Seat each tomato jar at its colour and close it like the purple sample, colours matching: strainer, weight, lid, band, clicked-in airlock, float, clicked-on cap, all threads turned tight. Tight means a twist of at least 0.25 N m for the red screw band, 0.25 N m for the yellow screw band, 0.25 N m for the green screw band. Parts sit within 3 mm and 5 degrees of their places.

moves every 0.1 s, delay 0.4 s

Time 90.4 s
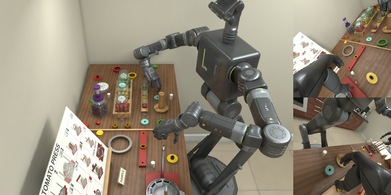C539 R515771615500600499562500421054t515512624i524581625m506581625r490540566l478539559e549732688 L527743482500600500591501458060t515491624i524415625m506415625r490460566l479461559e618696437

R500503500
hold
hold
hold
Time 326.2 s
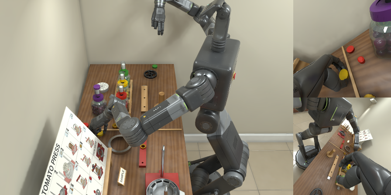C539 R525701660498600500492500400026t515526624i523567625m507567625r490540565l479539559e591688687 L440791540500600500599500514029t515477624i524433625m506432625r490460559l478460554e491720471

L503456507500506500500e494479494
L507448516500509500500e492478499
L511447525500509500500i498512497r500499499e491481506
L513449533500509500500e489484515
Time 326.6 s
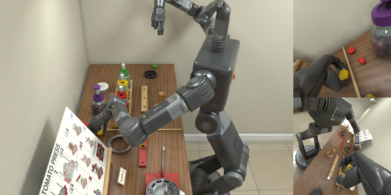C539 R525701660498600500492500400026t515526624i523567625m507567625r490540565l479539559e591688687 L440787539500600500599500514029t515477624i524433625m506432625r490459557l478459552e491720470

L515453537500509500500e487484522
L516456540500508499500
L517457542500507500500
L518458544500507500500
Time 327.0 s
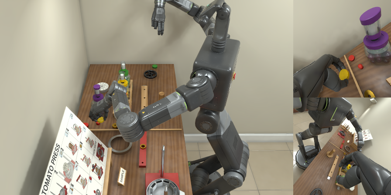C539 R525701659498600501492500400026t515526624i523567625m507567625r490540565l479539559e591689687 L442770545500600500600501504029t515477624i524433625m506432625r490458556l478458551e488712470

L519461545500507500500
L519464546500507500500e490483542
L519467547500507500500e492482544
L520469549500507500500e495482545
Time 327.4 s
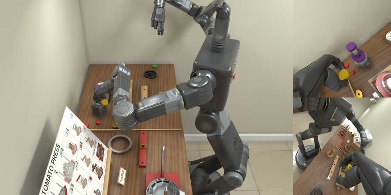C539 R525701660498600500492500400026t515526624i523567625m507567625r490540565l479539559e591688687 L449751563500600500600500493029t515477624i524433625m506432625r490458556l478458551e483706480

L521472551501508500500
L521476552501509500500
L521484552500510500500
L520492549500510500500
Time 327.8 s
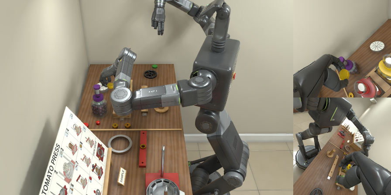C539 R525701660498600500492500400026t515526624i523567625m507567625r490540565l479539559e591689687 L456737581500600499599500483029t515477624i524433625m506432625r490458556l478458551e479700496

L517504540501511500500
L512513526501510500500
L507518513501508500500e502507506
L503516504501505500500
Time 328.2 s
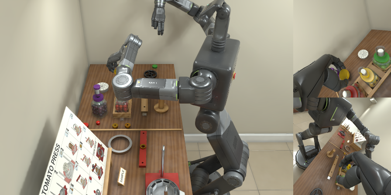C539 R525701660498600500492500400026t515526624i523567625m507567625r490540565l479539559e591688687 L464729602500600499596500471029t515477624i524433625m506432625r490458556l478458551e480695515

L500509500
hold
L501499499
hold
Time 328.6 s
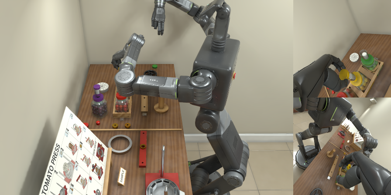C539 R525701660498600500492500400026t515526624i523567625m507567625r490540565l479539559e590688687 L468735612500600500591500459029t515477624i524433625m506432625r490458556l478458551e482697523

hold
L500499498
hold
hold
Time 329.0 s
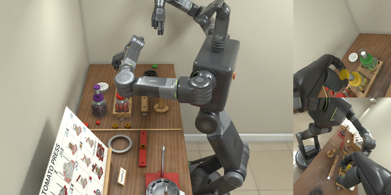C539 R525701660498600500492500400026t515526624i523567625m507567625r490540565l479539559e590689687 L468736613500600500591500458029t515477624i524433625m506432625r490458556l478458551e482698523

hold
L501499498
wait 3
L501501499499500501500
L502504499499500502500
L502507500499500502500
L502508499
L501507499
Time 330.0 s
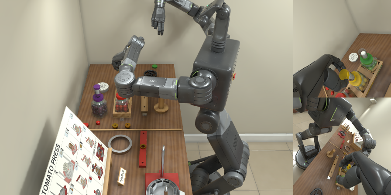C539 R525701660498600500492500400026t515526624i523567625m507567625r490540565l479539559e590689687 L468736612500600500591500458029t515477624i524433625m506432625r490458556l478458551e482698523

L500506498
L500506498
L501505498
hold
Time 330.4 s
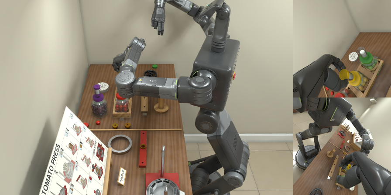C539 R525701660498600500492500400026t515526624i523567625m507567625r490540565l479539559e590689687 L469739613498600499591501458029t515477624i524433625m506432625r490458556l478458551e482699524

hold
L501502498t503464487i498519494m500519492r499500501
Lt506451475i497527489m499526487
L501503498t506450474i496527489r500499500
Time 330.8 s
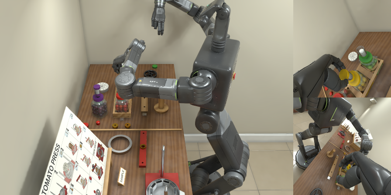C539 R525701660498600500492500400026t515526624i523567625m507567625r490540565l479539559e590689687 L469741613498600499591502458029t515477624i524433625m506432625r490458556l478458551e482700523

L501504498t508449473i494526489m496527486
L502506498t513449473i493524490
L502508497t516449473m493528486
L501510496
L501512496
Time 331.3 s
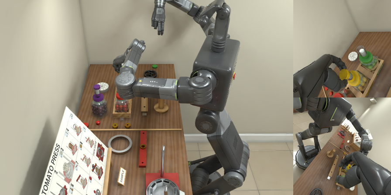C539 R525701660498600500492500400026t515526624i523567625m507567625r490540565l479539559e590689687 L468741613498600499591502459027t512476624i528436625m512432625r490458557l478458551e482701523

L502514497
L503515497t511449473i496526489m494527488
L503516496
L503517496
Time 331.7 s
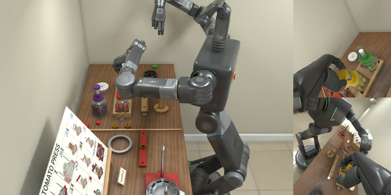C539 R525701660498600500492500400026t515526624i523567625m507567625r490540565l479539559e590689687 L469742613497600500591502458028t509476624i524435625m509432625r490457556l478458551e482701523

hold
hold
hold
hold
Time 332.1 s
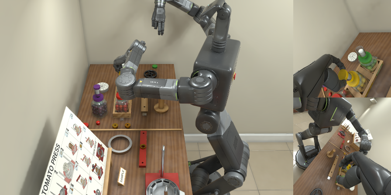C539 R525701659498600500492500400026t515526624i523567625m507567625r490540565l479539559e590689687 L469742613497600500591503458027t508475624i523435625m513431625r490457556l478458551e482702524

hold
L499507495t515453476i499525490m494527488
L498499495t514458481i500522492m494524490
L498496496t513461484i499519493m494522491
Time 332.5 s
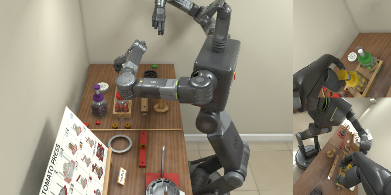C539 R525701660498600500492500400026t515526624i523567625m507567625r490540565l479539559e590689687 L469743614497600501591503458027t505475623i521435625m511431625r490457556l478458551e482702524

L499495497t512464486i497517494m494521491
Lt511466488i496516495m498520492
L501496498t510467489i497515495m498519493
Lt509468490m499518493
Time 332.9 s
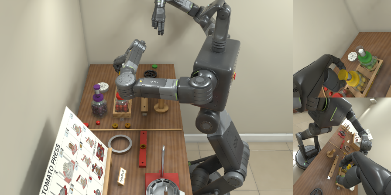C539 R525701660498600500492500400026t515526624i523567625m507567625r490540565l479539559e590689687 L469742613497600499591502458027t506475623i524436625m511431626r490457556l478458551e482701524

Lt508469490
Lt507469490i497515495m499517493
hold
L501495498t506470490m499516494
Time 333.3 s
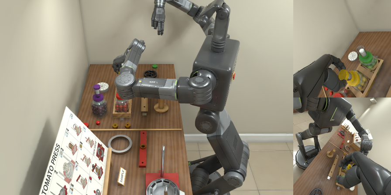C539 R525701660498600500492500400026t515526624i523567625m507567625r490540565l479539559e590689687 L468741613498600499591501458028t508476624i524435625m507431626r490457556l478458551e482701523

L502494497499500499500t505470490
L502494497499501499500
L502494497499503500500
L502496498
L501497498
L501500498t505471491m499516494
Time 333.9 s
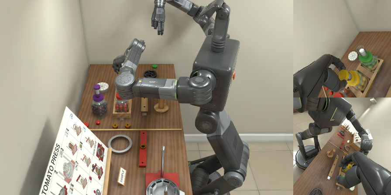C539 R525701660498600500492500400026t515526624i523567625m507567625r490540565l479539559e590689687 L469741612499600498591501458028t508476624i524435625m508431626r490457556l478458551e482701523

L501502498
L501502499
L500501499
hold
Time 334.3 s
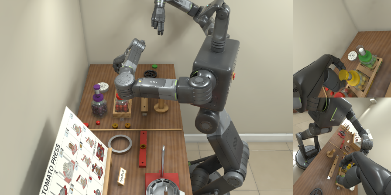C539 R525701660498600500492500400026t515526624i523567625m507567625r490540565l479539559e590689687 L469741612498600498590500456028t507476624i524435625m508431626r490457556l478458551e482701523

hold
Lt504472491i498514495m498514494
Lt502486497i499507498m499507498
Lt501500500i500499500m500500501
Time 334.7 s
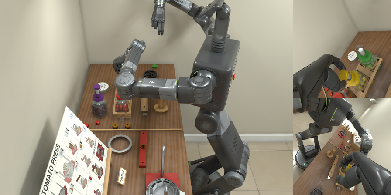C539 R525701660498600500492500400026t515526624i523567625m507567625r490540565l479539559e590689687 L469742612498600498590501456028t506476624i524435625m508431626r490457556l478458551e482701523

L501500498t501501500m501499500
Lt500501500i500498500m500498500
Lt500501500i500498500m500498500
Lt500503500i499497500m500497500
L501499498501500500500t504507500i499491500m499493499r500500503l500501501
Lt506505501i499491500m499495499r500502506l501503503
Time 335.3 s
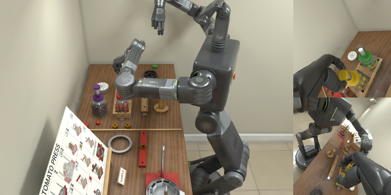C539 R525701660498600500492500400026t515526624i523567625m507567625r490540565l479539559e590689687 L469742612498600498590500456031t506478624i524434625m508430627r490457556l478458551e482701523

Lt506502500m498498499r500501503l501503504
Lt504499500i500499500r500502505l501501505
L500492499t503499500r500501504l500500504e500493503
L500482499t502500500m500499500r500502503l500500503e499486502
